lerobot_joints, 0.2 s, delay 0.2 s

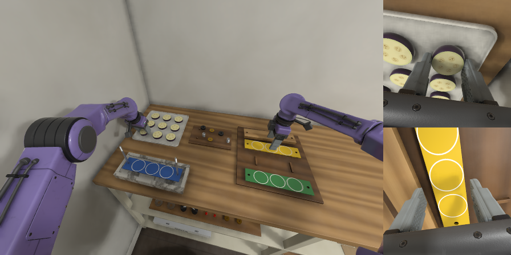R joints 115 53 51 76 -44 -91 -31, 575 -409 926, 0 0 -100, -95 30 0, 66. L joints 112 -1 -2 52 24 -49 -13, 723 226 889, 33 -11 -94, 32 95 0, 46. Torso joints 725. Base. Head -3 43. Camera 134 -4 1447, 73 -4 -68, -5 -100 0
{"right_j1.pos": 115.2, "right_j2.pos": 53.5, "right_j3.pos": 50.7, "right_j4.pos": 76.0, "right_j5.pos": -44.0, "right_j6.pos": -91.0, "right_j7.pos": -30.7, "right_grip.pos": 70, "left_j1.pos": 112.5, "left_j2.pos": -0.7, "left_j3.pos": -1.6, "left_j4.pos": 51.9, "left_j5.pos": 24.5, "left_j6.pos": -48.9, "left_j7.pos": -12.7, "left_grip.pos": 49, "t1.pos": 725.4, "forward.pos": 0.0, "left.pos": 0.0, "turn_left.pos": 0.0, "pan.pos": -3.0, "tilt.pos": 42.9}

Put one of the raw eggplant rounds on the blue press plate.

{"right_j1.pos": 115.3, "right_j2.pos": 53.6, "right_j3.pos": 50.7, "right_j4.pos": 76.1, "right_j5.pos": -44.1, "right_j6.pos": -91.0, "right_j7.pos": -30.6, "right_grip.pos": 70, "left_j1.pos": 129.5, "left_j2.pos": -0.1, "left_j3.pos": 0.5, "left_j4.pos": 66.5, "left_j5.pos": 23.9, "left_j6.pos": -52.1, "left_j7.pos": -14.9, "left_grip.pos": 47, "t1.pos": 725.4, "forward.pos": 0.1, "left.pos": 0.0, "turn_left.pos": 0.0, "pan.pos": -3.0, "tilt.pos": 42.9}
